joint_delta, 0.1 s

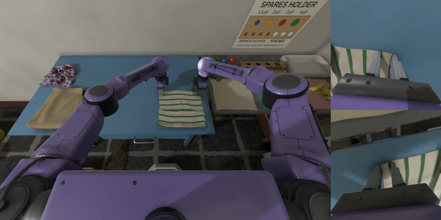R joints 93 26 60 62 -50 -80 -35, 611 -210 813, -4 0 -100, -100 1 4, 27. L joints 78 0 86 39 -64 -96 -21, 613 27 813, -4 0 -100, 100 0 -4, 28. Torso joints 737. Base. Head 0 60. Camera 117 0 1436, 50 0 -87, 0 -100 0

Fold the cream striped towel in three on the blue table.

R501504497510503498504496 L499513496525503499513496 B500500500
